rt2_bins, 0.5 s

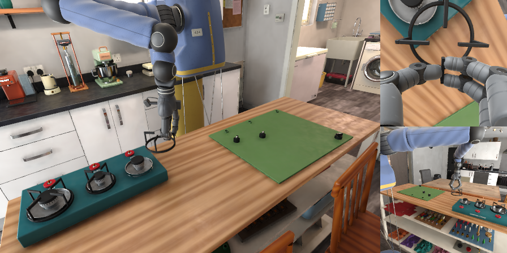R 622 -535 171, -10 0 -100, -74 67 7, 0, tips 0 -13 158, 15 8 160, -15 9 160. Base. Camera 1282 -838 584, -76 46 -47, 55 83 -7

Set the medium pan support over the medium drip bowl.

0 125 54 104 129 127 120 255 128 128 128 128 128 128 128 128 128 128 128 128
